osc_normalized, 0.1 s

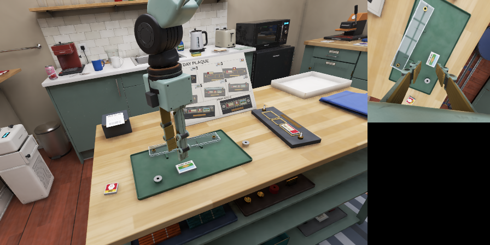R 807 499 92, -1 -2 -100, -96 -27 1, 54. Camera 331 615 464, 83 -26 -50, -34 -94 -9

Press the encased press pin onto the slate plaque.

[0.002, 0.168, 0.000, 0.000, -0.001, -0.101, 0.38]
